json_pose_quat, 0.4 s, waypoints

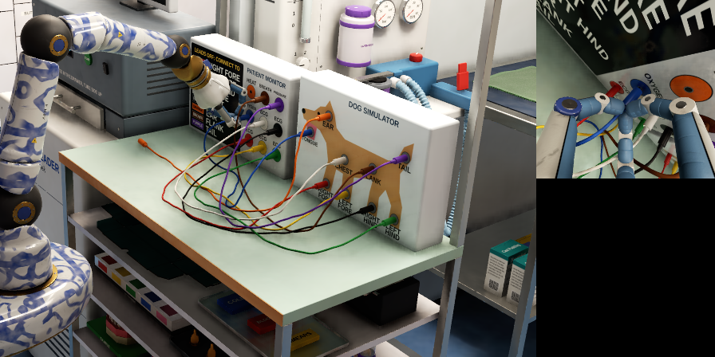R 636 34 118, 69 -5 -73, 30 -89 34, 4, tips 0 -11 133, 7 5 131, -9 5 134. Base. Camera -543 -1580 842, 57 72 -40, 80 -60 5
{"arm": {"position": [0.636, 0.034, 0.118], "rotation": [0.108, 0.905, 0.208, 0.354], "gripper": 0.004, "thumb": [0.000, -0.011, 0.133], "index": [0.007, 0.005, 0.131], "middle": [-0.009, 0.005, 0.134]}, "base": [0.000, 0.000, 0.000]}

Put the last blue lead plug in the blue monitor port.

{"arm": {"position": [0.636, 0.035, 0.117], "rotation": [0.110, 0.895, 0.213, 0.376], "gripper": 0.007, "thumb": [0.000, -0.012, 0.132], "index": [0.010, 0.006, 0.133], "middle": [-0.011, 0.006, 0.133]}}
